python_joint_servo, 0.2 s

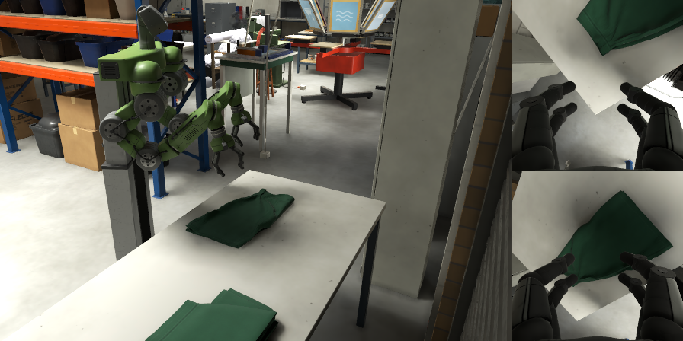R joints -6 -59 91 101 110 157 -81, 376 -175 1021, 29 0 -96, -91 -32 -28, 66, tips 18 -41 146, 18 41 147, -18 41 147, -18 -41 147. L joints -5 -48 93 86 61 -152 88, 426 175 1020, 30 0 -95, -89 -35 -28, 65, tips 19 41 147, 18 -41 147, -18 -41 147, -18 41 146. Torso joints 704. Base. Camera 523 -1721 1702, -3 91 -41, 100 3 1
right.servo_j([-0.105, -1.028, 1.582, 1.767, 1.924, 2.736, -1.417])
right.gripper.move(0.066)
right.move_thumb(0.018, -0.041, 0.146)
right.move_index(0.018, 0.041, 0.147)
right.move_middle(-0.018, 0.041, 0.147)
right.move_ring(-0.018, -0.041, 0.147)
left.servo_j([-0.087, -0.839, 1.626, 1.507, 1.072, -2.646, 1.532])
left.gripper.move(0.065)
left.move_thumb(0.019, 0.041, 0.147)
left.move_index(0.018, -0.041, 0.147)
left.move_middle(-0.018, -0.041, 0.147)
left.move_ring(-0.018, 0.041, 0.146)
torso.move(0.704)
base.move(0.000, 0.000, 0.000)

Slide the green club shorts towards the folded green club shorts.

right.servo_j([-0.107, -1.027, 1.583, 1.766, 1.923, 2.736, -1.416])
left.servo_j([-0.085, -0.838, 1.626, 1.506, 1.073, -2.647, 1.531])
left.move_ring(-0.018, 0.041, 0.147)
base.move(0.007, -0.027, 0.114)
